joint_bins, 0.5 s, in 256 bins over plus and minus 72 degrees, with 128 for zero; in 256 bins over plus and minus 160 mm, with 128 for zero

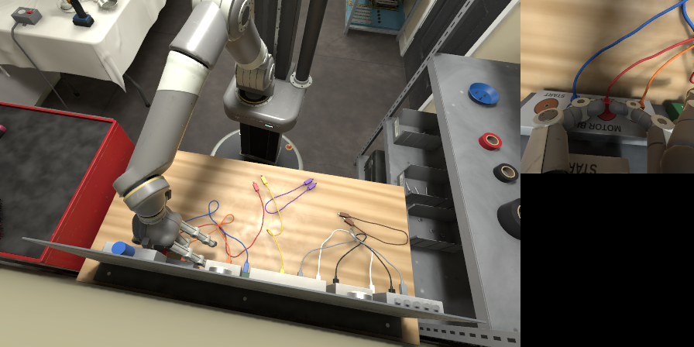R joints 0 27 -8 95 -3 49 -126, 696 -57 915, 28 2 -96, -18 98 -3, 5, tips 0 -16 158, 30 127 155, 0 13 160, -30 125 156. Torso joints 645. Base. Camera 760 216 1666, -45 -11 -89, -30 95 3

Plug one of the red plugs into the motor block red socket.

128 129 128 126 128 129 128 0 128 128 128 128 128 128 128 128 128 128 132 124 128 128 128 128
